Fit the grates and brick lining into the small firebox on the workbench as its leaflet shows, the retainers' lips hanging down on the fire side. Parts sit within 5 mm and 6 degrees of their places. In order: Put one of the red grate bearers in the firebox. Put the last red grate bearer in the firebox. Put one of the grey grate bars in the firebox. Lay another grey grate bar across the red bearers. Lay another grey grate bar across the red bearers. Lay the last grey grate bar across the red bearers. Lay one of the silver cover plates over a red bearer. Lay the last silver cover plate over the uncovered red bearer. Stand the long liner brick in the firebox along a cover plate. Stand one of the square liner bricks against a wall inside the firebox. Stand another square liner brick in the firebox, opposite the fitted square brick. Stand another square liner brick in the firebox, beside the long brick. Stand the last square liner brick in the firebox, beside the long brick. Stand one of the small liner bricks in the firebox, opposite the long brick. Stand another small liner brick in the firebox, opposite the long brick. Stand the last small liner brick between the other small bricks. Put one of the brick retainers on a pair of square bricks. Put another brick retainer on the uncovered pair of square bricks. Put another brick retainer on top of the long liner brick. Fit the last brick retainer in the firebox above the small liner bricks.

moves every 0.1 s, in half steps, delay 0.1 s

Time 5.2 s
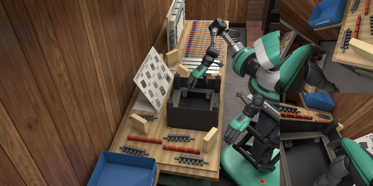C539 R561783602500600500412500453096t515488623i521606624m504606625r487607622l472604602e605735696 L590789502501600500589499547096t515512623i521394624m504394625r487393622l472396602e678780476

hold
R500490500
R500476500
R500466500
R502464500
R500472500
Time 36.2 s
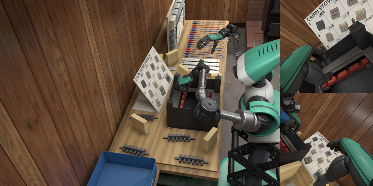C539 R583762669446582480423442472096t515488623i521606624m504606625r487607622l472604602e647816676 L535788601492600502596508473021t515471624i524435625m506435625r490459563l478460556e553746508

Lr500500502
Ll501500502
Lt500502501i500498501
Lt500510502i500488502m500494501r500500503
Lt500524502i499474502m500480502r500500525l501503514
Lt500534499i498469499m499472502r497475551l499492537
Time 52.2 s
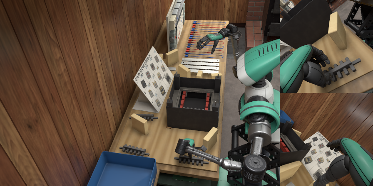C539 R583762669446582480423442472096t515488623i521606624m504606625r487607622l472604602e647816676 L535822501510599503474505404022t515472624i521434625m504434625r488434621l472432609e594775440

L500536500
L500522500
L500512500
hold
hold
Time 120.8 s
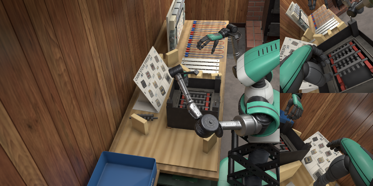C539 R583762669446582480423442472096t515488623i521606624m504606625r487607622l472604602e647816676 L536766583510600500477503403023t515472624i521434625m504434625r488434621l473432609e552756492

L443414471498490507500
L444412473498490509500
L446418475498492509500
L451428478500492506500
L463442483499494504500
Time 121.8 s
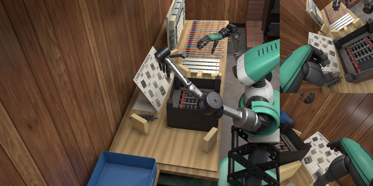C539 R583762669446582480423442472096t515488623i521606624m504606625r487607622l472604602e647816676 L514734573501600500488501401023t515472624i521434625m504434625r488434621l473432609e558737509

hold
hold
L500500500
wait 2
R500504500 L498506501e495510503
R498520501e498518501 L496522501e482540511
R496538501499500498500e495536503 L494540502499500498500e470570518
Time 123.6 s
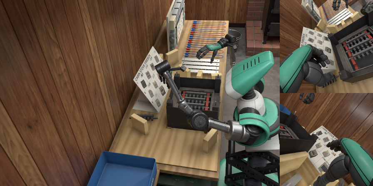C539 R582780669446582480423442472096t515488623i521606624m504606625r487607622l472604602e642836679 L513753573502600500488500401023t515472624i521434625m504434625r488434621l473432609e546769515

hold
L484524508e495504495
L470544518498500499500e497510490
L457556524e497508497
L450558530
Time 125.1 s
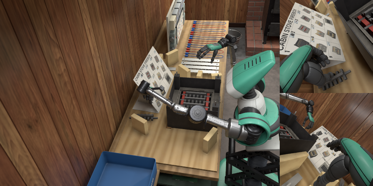C539 R583781669446582480423442472096t515488623i521606624m504606625r487607622l472604602e642836678 L484800591502600499488499401023t515472624i521434625m504434625r488434621l473432609e546777533

L491570504
L497550503
L500526500
hold
hold
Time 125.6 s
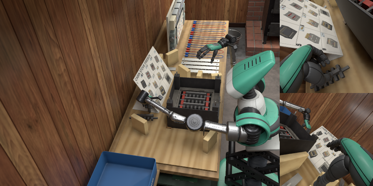C539 R583781669446582480423442472096t515488623i521606624m504606625r487607622l472604602e642836678 L481816593501600499488500401023t515472624i521434625m504434625r488434621l473432609e543789529

hold
L502522499
L501546498501502502500e489534472
L499556496
L499550498
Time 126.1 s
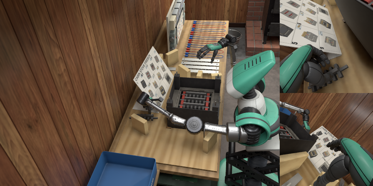C539 R583781669446582480423442472096t515488623i521606624m504606625r487607622l472604602e642836679 L481822592500600499487499401023t515472624i521434625m504434625r488434621l473432609e541795524

L502536499
L502522499
L500510500
hold
hold
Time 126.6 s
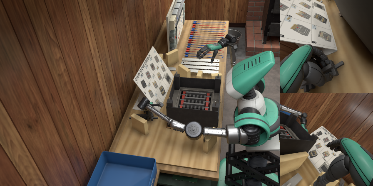C539 R583781669446582480423442472096t515488623i521606624m504606625r487607622l472604602e642836679 L481829592500600500487500401023t515472624i521434625m504434625r488434621l473432609e541798523

hold
Li500504500m500505500r500504500l500505500
hold
Lm500505500r500504500l500505500
Li500504500m500505500r500504500l500505500
Li500504500m501500500r500504500l500505500
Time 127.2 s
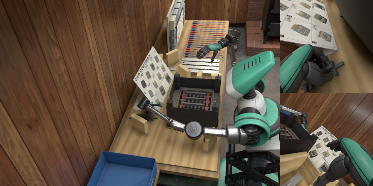C539 R583781669446582480423442472096t515488623i521606624m504606625r487607622l472604602e642836679 L481829592500600500487500401019t515473624i521438625m504439625r488438621l473438609e541798523

Li500504500r500505500l500505500
Lm500499500r500499500l500505500
Lt501488497i500505498m500504499r500502499l500502500
Lt502478493i500510496m500507497r500503499
Lt503472489i499514494m500509496r500504499l500499500
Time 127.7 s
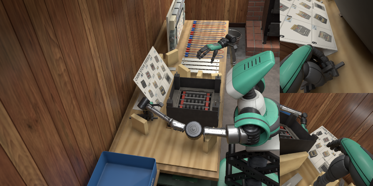C539 R583781669446582480423442472096t515488623i521606624m504606625r487607622l472604602e642836679 L481829593500600500487500401011t515467623i521441625m504440625r488441621l473444609e541798523

Lt502479492
Lt502479491i499514494m500508497r501504499
Lt503479491i499515494m501509497l500501500
Lt503478491l500502500
L502500493r500505498
L507498488
L513496478
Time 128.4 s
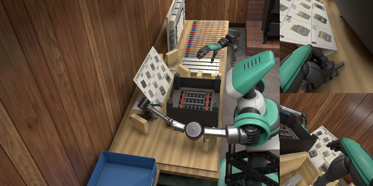C539 R583781669446582480423442472096t515488623i521606624m504606625r487607622l472604602e642836679 L482829593500600500486500401006t515463622i520442625m504442625r487441622l473445609e541798523

L523496467
L532498457
L539498451
L539498451
L535498458t506477490i501513495
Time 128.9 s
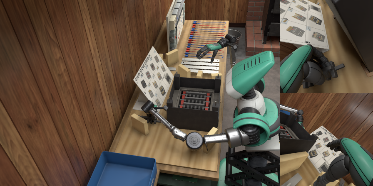C539 R582781669446582480423442472096t515488623i521606624m504606625r487607622l472604602e642836679 L488829584500600500486500401007t512464623i519443624m504441626r487439622l473445609e541805509

L526498466e505508455
L519498477
L514498484t508477490m500510495r501509497
L508498490
Li498511495
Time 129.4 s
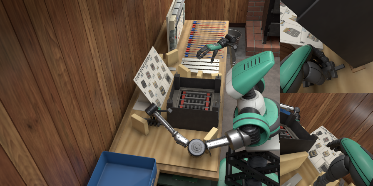C539 R582781669446582480423442472096t515488623i521606624m504606625r487607622l472604602e642836679 L493829578500600500486500401007t513464623i522444624m504441626r487438622l473445609e542808499

hold
hold
L503498495500494500500
L503498495500490500500
L505498495500486500500t509476490i500511496
L505498497500482500500
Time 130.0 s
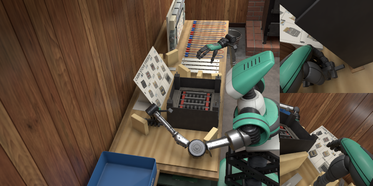C539 R582781669446582480423442472096t515488623i521606624m504606625r487607622l472604602e642836679 L493829578500600500489500401007t512464623i520444624m504441625r487438622l473445609e542808498

L507498496499480498500
L505498497499480498500
L505498495500484500500t511476490r501510496
L505498495500488500500
Li500509497
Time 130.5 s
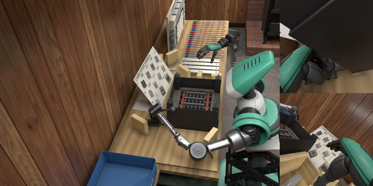C539 R582781669446582480423442472096t515488623i521606624m504606625r487607622l472604602e642836679 L494829578500600500502500400007t512465623i520445624m504441625r487437623l473445609e543809495

L501498496500494500500
Lt512475489r501510496
R502498499
hold
L501498498e499478488
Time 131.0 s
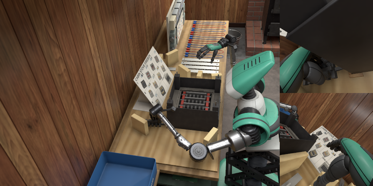C539 R582781669446582480423442472096t515488623i521606624m504606625r487607622l472604602e642836679 L495829578500600500505500400007t513465623i521445625m504441625r487438622l473445609e543809494

Le499460480
Le500452477
Le501452481
Lt513475489m500510496r501509496e502452483
Le502452485
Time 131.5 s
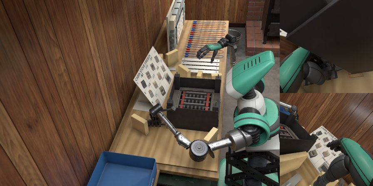C539 R582781669446582480423442472096t515488623i521606624m504606625r487607622l472604602e642836679 L495829578500600500505500400007t513465623i521445625m504441625r487438622l473445609e543800490

L501498498500498500500e503452489
Le504458493
L501498496
hold
hold
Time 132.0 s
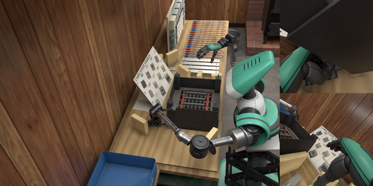C539 R583781669446582480423442472096t515488623i521606624m504606625r487607622l472604602e642836679 L495829578501600500505500400007t514465623i521445625m504441626r487438622l473445609e544790488

hold
Lt508485495i499505498m500506498r500504498
L501494498t501499500i500501500m500501500r500501500
L501476498t500501500i500499500m500499500r500499500l500499500
L497456497500498500500t500501500i500499500m500499500r500499500l500498500
L489434499502504499500t500502499i500498499m500498499r500498500l500497500
L480432503503512497500t500506500i500492500m500494499r500495500l500491500
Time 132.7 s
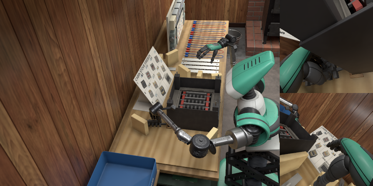C539 R583781669446582480423442472096t515488623i521606624m504606625r487607622l472604602e642836679 L494823577501600500505500400010t514466623i521443625m504440626r487437622l473444609e543788490

L461464508504522493500t501505501r500497500
L445504510504528491500m500497500r500499500l500492500
L445526510504526491500l500495500
L459524509502520493500i500499500
L479514506501512496500
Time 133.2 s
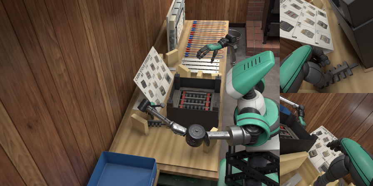C539 R582781669446582480423442472096t515488623i521606624m504606625r487607622l472604602e642836679 L484819580507600503487504401022t514472624i521436625m504434625r487433622l473434609e541788508

L494504502
hold
hold
hold
hold
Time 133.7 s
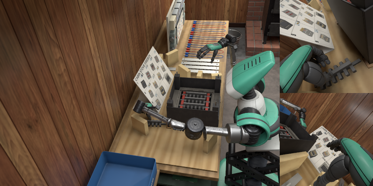C539 R583781669446582480423442472096t515488623i521606624m504606625r487607622l472604602e642836679 L482820580510599504482505402022t515472624i521435625m504435625r487434622l473432609e541788517

L499514496501496502500
L498530492501494502500
L496536491500494500500
L497530495e499510488
L499524498e499506490
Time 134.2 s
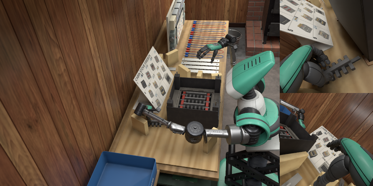C539 R583781668446582480423442472096t515488623i521606624m504606625r487607622l472604602e642836679 L481826579509600504485505401022t515472624i521435625m504435625r487434622l473432609e540791512

L502518499e500506492
L500512500
hold
hold
L499504498
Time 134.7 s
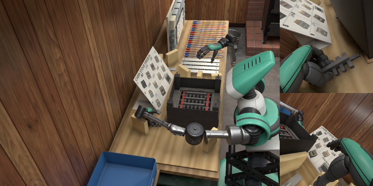C539 R583781669446582480423442472096t515488623i521606624m504606625r487607622l472604602e642836679 L481829579509600504485505401022t515472624i521435625m504435625r487434622l473432609e540792512

hold
Lm501499501
Lt500498500i500501500m501502500r500504500l500503500
Lt500496500i500504500m500504500r500506500l500505500
Lt500496500r500506500
Lt500496500i500504500m500504500r500506500l500505500
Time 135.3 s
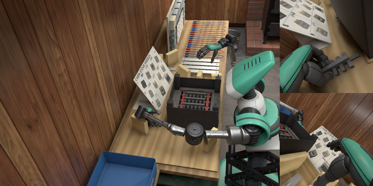C539 R583781669446582480423442472096t515488623i521606624m504606625r487607622l472604602e642836679 L481829579509600504485505401017t515469624i521437625m504437625r487438622l473436609e540792512

Lt500496500i500504500m500504500l500505500
Li500504500m500504501r500501499l500505500
Lt500496500i500499500m500498501l500505500
Lt500499500i500501500m500499501r500502499l500502500
Lt501488496i499507498m500502499
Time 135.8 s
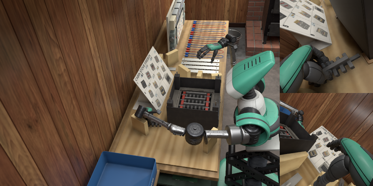C539 R583781669446582480423442472096t515488623i521606624m504606625r487607622l472604602e642836679 L481829579509600504485506401010t515465624i521440625m504440625r487440622l473443609e540792512

Lt503478491i499514495m500507498r501504499
Lt504471486i499518493m500509496r501506498
hold
Li499518493m501509497l500501500
Lm501509497
Lt503473487
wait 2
L501498496
L501492496
L499486498
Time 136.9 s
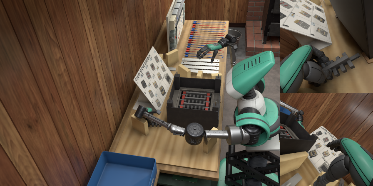C539 R583781669446582480423442472096t515488623i521606624m504606625r487607622l472604602e642836679 L481829579509600504485505401006t516462624i523441626m504441625r487441622l473444609e540792512

L501478498501498502500
L503458497502498508500
L506436498506500515500
L506414500507502521500
L508408498506500523500
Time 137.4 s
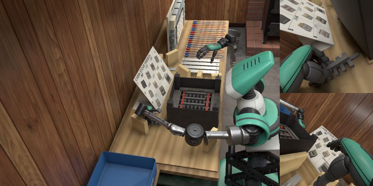C539 R582781669446582480423442472096t515488623i521606624m504606625r487607622l472604602e642836679 L481821579502600506485506401006t516463624i523441626m504442625r487442622l473444609e541788506

L508400498506500523500e512458466
L508400498506500523500e512456474
L506396498506500523500e511456485
L506394498507500521500e512458491
L506396498504500515500
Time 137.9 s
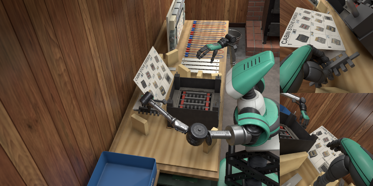C539 R582781669446582480423442472096t515488623i521606624m504606625r487607622l472604602e642836679 L481799579483598511484508402006t517463624i523441626m504442625r487442622l473444609e543780500

L506394498
L506396500
L511396501t500472487i497519492m500508496
L521398501499502498500
L532404498499502496500
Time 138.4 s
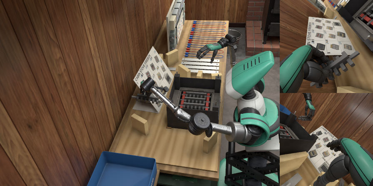C539 R582781669446582480423443472096t515488623i521606624m504606625r487607622l472604602e642836679 L481773579476596512483508402006t517463624i522441626m504442625r487443621l473444609e546768509

L551420497498502494500
L569436497497502490500e517468487
L583460495497504488500r500502500e507484449
L594480494497504488500
L597502493496504486500
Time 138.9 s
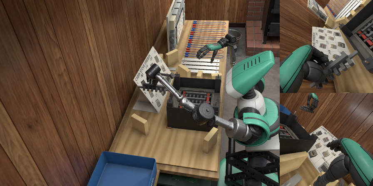C539 R582781669446582480423442472096t515488623i521606624m504606625r487607622l472604602e642836679 L495756579483598512481508402006t516463624i521441626m504442625r487443621l473444609e551758512

L596510496498504486500
L596518496496504486500
L597520498496504486500e501520448
L594524496496504485500t499472486m501508495r501503499e504520451
L590528497498504484500e505518455
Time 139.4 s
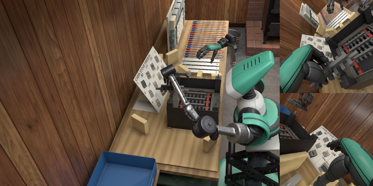C539 R582781669446582480423442472096t515488623i521606624m504606625r487607622l472604602e642836679 L520760578495600508479507403006t516463624i521441626m504442625r487443622l473444609e550763494

L584540497496504486500e504524458
L578548498496504486500e503526462
L567562497497504488500e502532460
L555572498497504490500e502536460
L537582499498502492500e501538465
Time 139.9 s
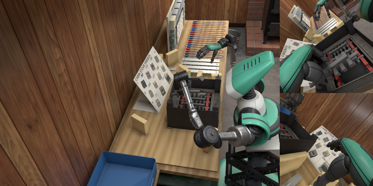C539 R582781669446582480423442472096t515488623i521606624m504606625r487607622l472604602e642836679 L542773577506600505476506403006t516463624i521441626m504442624r488443622l473444609e551770483

L522588498e498544469
L508584500e501540473
L502574499e502534477
L502554499e502522485
L504538499e501516489
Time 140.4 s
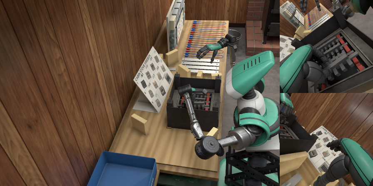C539 R582781669446582480423442472096t515488623i521606624m504606625r487607622l472604602e642836679 L547796577509600504475506403006t515463624i521441626m504442624r488443622l473444609e551780476

L502516499e500510494
L500502500e500500500
hold
hold
hold
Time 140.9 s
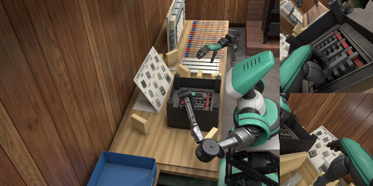C539 R582781669446582480423442472096t515488623i521606624m504606625r487607622l472604602e642836679 L547802577509599504475506403006t515463624i521441626m504442624r488443622l473444609e551782475

hold
L502498499502508499500
L504504501502514499500
L504506501500514500500
L504508501500510500500t499473487i499520490m500508496r500502500
